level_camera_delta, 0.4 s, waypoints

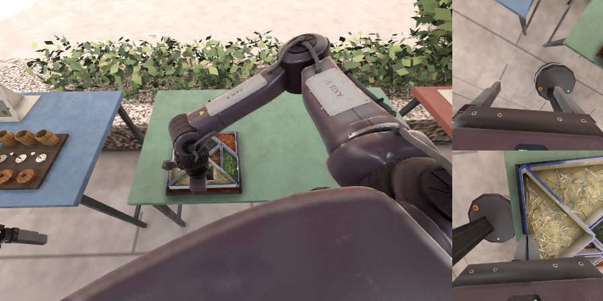R -84 600 229, 0 100 0, -3 0 100, 3. L -472 443 14, 0 100 0, 91 0 42, 110. Base. Head -25 58. Camera 677, 0 85 53, 100 0 0

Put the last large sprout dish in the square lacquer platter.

R501530500501500500497 L500500500500500500500 B500500500 E501500
